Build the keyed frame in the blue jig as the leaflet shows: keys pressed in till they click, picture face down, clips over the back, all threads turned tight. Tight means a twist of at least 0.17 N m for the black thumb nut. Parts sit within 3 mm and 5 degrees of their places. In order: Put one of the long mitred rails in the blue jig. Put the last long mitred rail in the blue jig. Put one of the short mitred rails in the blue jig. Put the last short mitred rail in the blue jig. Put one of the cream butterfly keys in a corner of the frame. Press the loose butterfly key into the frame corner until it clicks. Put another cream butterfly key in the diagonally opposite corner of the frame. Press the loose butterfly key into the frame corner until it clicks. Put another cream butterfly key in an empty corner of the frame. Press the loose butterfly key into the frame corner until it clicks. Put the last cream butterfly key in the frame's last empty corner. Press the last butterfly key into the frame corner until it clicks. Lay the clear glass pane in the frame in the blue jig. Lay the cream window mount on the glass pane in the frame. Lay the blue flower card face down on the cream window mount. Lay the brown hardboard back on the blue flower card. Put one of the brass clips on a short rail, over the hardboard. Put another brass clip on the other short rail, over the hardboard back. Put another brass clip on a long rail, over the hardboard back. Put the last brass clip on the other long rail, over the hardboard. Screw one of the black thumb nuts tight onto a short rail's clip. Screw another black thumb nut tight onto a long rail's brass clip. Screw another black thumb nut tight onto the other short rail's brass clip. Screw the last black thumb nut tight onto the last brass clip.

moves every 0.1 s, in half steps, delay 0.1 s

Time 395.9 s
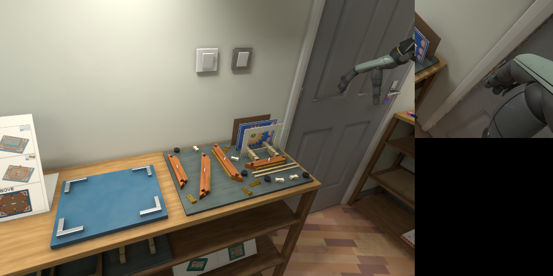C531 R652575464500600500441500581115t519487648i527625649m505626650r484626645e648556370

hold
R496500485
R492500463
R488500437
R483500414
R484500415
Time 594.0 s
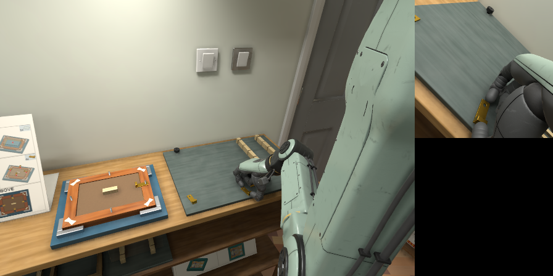C531 R544645398500600500444500583021t522528628i523584630m508552586r487549576e544582292

R500464500m500500496r500500497
R500468500i501493498m500500496r500500497
R500482500m500500496r500501497
hold
Rm500500497r500501497
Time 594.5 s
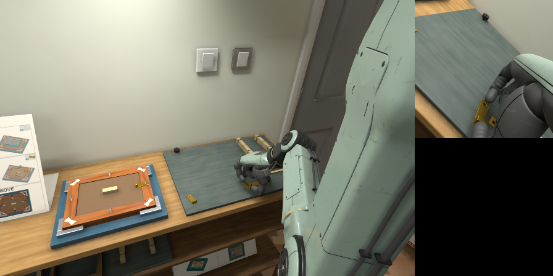C531 R544638398500600500444500583021t522528628i523584631m508552579r487549572e544582292

hold
R496498500m500501498r500501497
R476498497500494500500
R450496493500486500500
R417494489502476501500
R390492484502468501500
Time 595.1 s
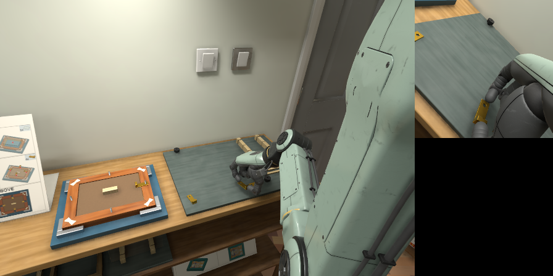C531 R538638397500600500440500580021t522529628i523584631m508553576r487551568e545582291

R375492482501464503500
R370490482501464503500
R369490481501462503500
R368490482500462504500
R370492482498462503500
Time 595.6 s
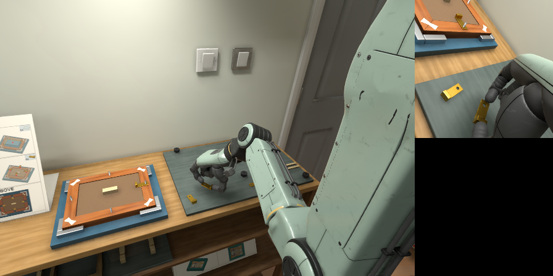C531 R505636392500600501417500556021t522529628i523584631m508553576r487551568e547582294

R369490481498462503500
R368490482500462504500
R368490482500462504500
R368490482500464504500
R369490483500464504500
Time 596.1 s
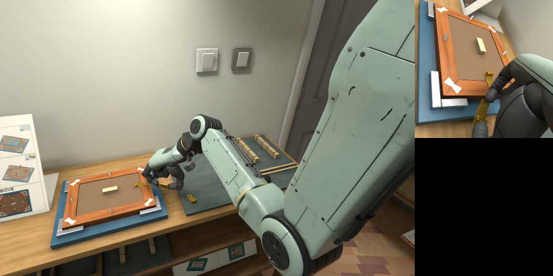C531 R469634387500600500403500524021t522529628i523584631m508553576r487551568e541582309

R370490482500462504500
R369490481498462503500
R368488482499462502500
R371488484501464503500
R383492485500468504500
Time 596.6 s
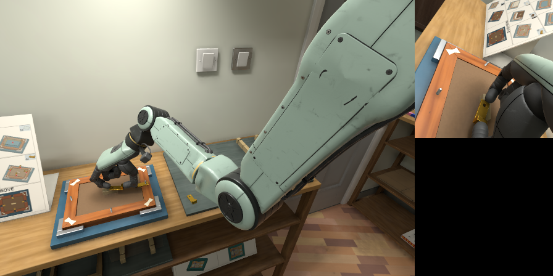C531 R434631382499600499401499488021t522529628i523584631m508553576r487551568e522576327

R398496487498472503500
R416500488498476503500
R436510494501482503500
R462512498501490503500
R486506501
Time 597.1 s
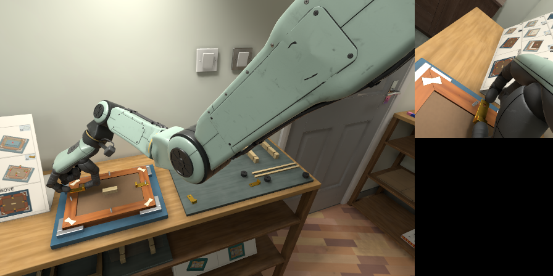C531 R408632378498600498407498464021t522529628i523584631m508553576r487551568e500562340

hold
hold
R500498500
hold
hold
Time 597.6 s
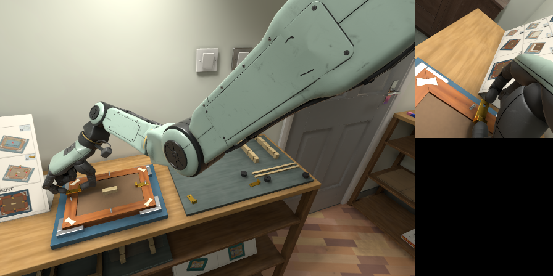C531 R406632378497600498407497463021t522529628i523584631m508553576r487551568e498561341

hold
R500500500
hold
hold
R505502491
